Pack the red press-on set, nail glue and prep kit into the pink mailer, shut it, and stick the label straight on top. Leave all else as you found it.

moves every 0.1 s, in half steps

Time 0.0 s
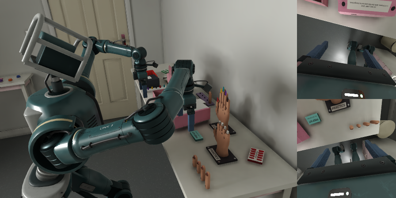C525 R526615431500600500520500402110e498571362 L483618522501600500520500402110e415555555

hold
B501501500
B503505500
B506510500
B510515500
B513519501
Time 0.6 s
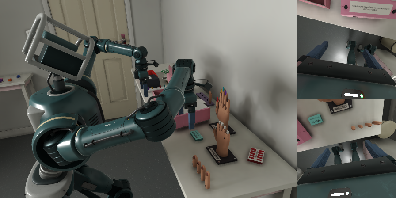C525 R528615435500600500520500402110e500571366 L485618526501600500520500402110e417555559

B516524501
B518528501
B520531500
B522533501
B524536501
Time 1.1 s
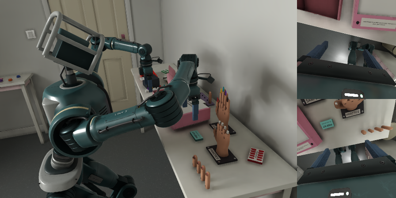C525 R534615451500600500521500402110e507571382 L491618543501600500520500402110e423555575

B525538501
B526539501
B526539501
B526538501
B525537500
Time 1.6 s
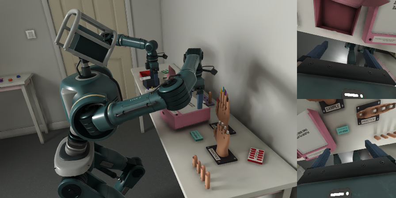C525 R543615474500600500521500402110e516571405 L500618566500600500521500402110e432555597

B524536501
B522535501
B520532501
B518528500
B516524500
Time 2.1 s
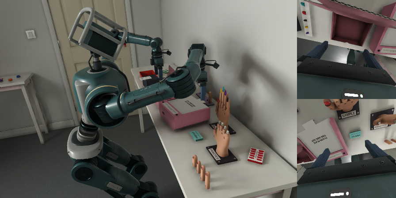C525 R551615494500600500521500402110e524571424 L507619585500600500521500402110e439555617

B514520501
B511515501
B507510500
B503506500
hold
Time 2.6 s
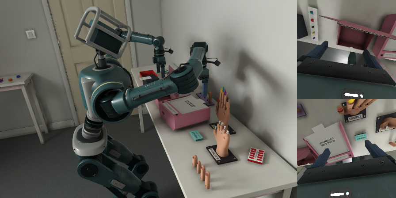C525 R554615502499600500521500402110e527571433 L510618593500600500521500402110e442555625

hold
hold
hold
hold
hold
L500498504
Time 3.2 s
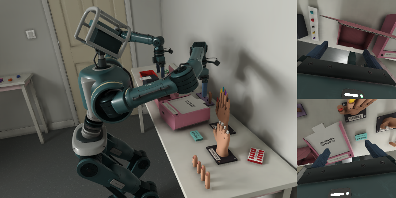C525 R554615502500600500521500402110e527571433 L510618593500600500521500402110e442555625

L501494512500500498500
L504490526502498494500
L505484540501496492500
L503478554501496490500e467510510
L500474566503496490500e461512511
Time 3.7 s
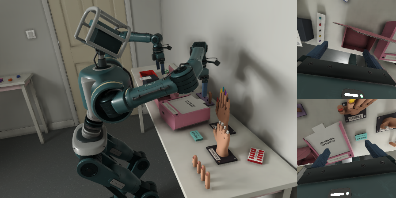C525 R554615502500600500521500402110e527571433 L511614603507600501523499403110e437557627

L497472576503496488500e455520513
L494474587503496488500e451532517
L488478595501496486500e449540519
L482482597501496486500e451548519
L476488598501498488500e455556519
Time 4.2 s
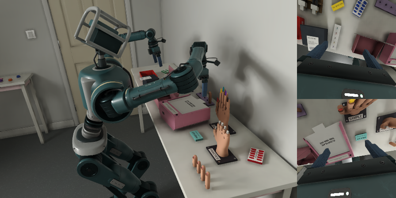C525 R554615502500600500521500402110e527571433 L508609624518598502526498404110e424566631

L476498596499500490500e463564518
L476510592497500490500e469566516
L477522584497504492500e479574515
L483532573498508494500e491580515
L492542563496512494500e505580514
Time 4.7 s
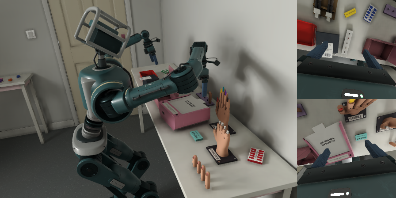C525 R554615502500600500521500402110e527571433 L502612647526597499523493403110e418585636

L501546550494516496500e517576509
L512548533496520498500e531572508
L521550521496522500500e540566505
L535546510498526502500e556556502
L544538499500528502500e566548500
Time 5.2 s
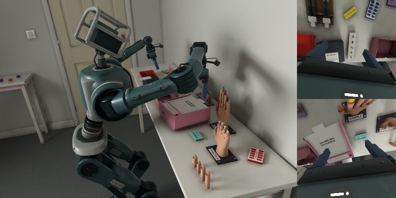C525 R554615502500600500521500402110e527571433 L507626655526596489502488401110e427603637

L549530489500530502500e566538496
L551522483502530502500e568528494
L555512480504530502500e568516492
L553504477506530502500e568506492
L549496477506528504500e561502488
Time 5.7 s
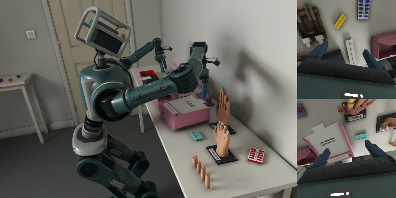C525 R554615502500600500521500402110e527571433 L521630650520597485475490404110e444609636

L545492477506524504500e559496488
L541490479508522501500
L533488482508518501500
L525488486506514502500
L519490489504510502500
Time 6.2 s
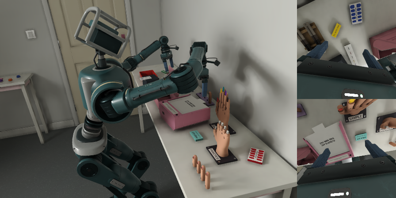C525 R554615502500600500521500402110e527571433 L529627645515598488459495409110e457608633

L512494493502508500500
hold
hold
R502500496 L502502502500500500460
R507498480500502500500 L509514507500504500460e500490502
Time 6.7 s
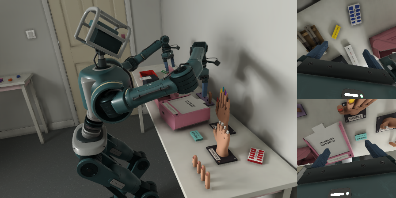C525 R554615502500600500521500402110e527571433 L531627645515598488456496410106e459608632

R515498459500506500500 L515530515500510498460e498490502
R524494432500510500500 L524548529500516494460e504500498
R532494412500514500500 L532562534499520492460
R538492399500516500500 L536568534501522492465
R539494393500516500500 L534566532501522492500
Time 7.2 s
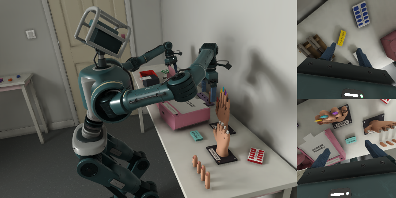C525 R561614484500600500512500401110e524572420 L537639652518597485444498417065e462608631

R541494393500516500500 L526552524500516494500
R545498395500518500500 L517534517500510496500
R552506398498518500500 L509516509502506498500
R558514404498520500500e488510477 L502506504
R567524414500520500500e497508492
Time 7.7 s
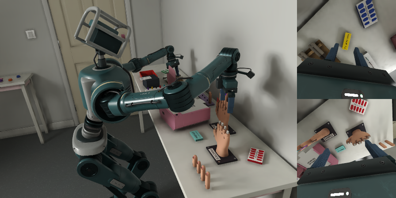C525 R576615455499600500494500400110e519576409 L541647656519597484437500423048e466609628

R575532423500522500500
R580548435500524500500
R579560447498526498500
R573572453498530498500
R565580458498532498500
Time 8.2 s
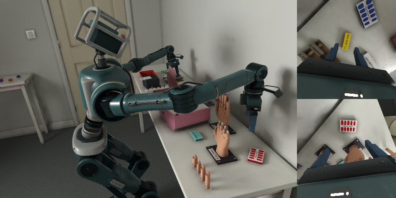C525 R595629440499600500470500404110e524581415 L541647656519597484437500423048e466610628

R554586462500534498500
R542584471500534498500
R531566480500526498500
R521546487500518498500
R512522493
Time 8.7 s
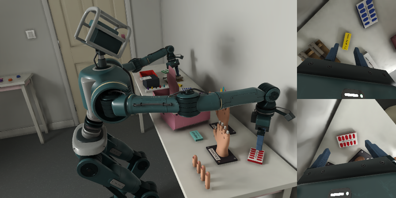C525 R604646433500600500449500414110e529591424 L541647656519597484437500423048e466610628

R504508498
hold
R500500500
R500502500 L500502500
R494516502 L502514498
R490532503 L504530496
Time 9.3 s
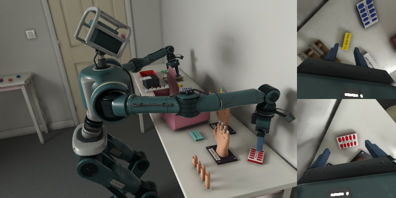C525 R604648433500600500449500414110e529592424 L541648656519597484437500423048e466610628

R490552503 L507548491
R492564503 L511558489
R496564500 L511556491
R498552500 L510544493
R500540500 L506534494
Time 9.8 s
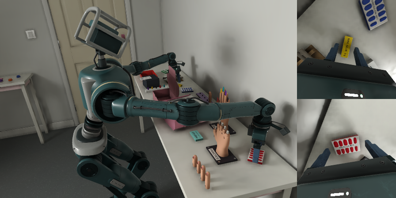C525 R602662433500600500449500414110e528598421 L543661654519597484437500423048e467615627

R500530500 L504528494
R500518500 L504516498
hold
hold
R500502502500500500471 L500502500500500500472
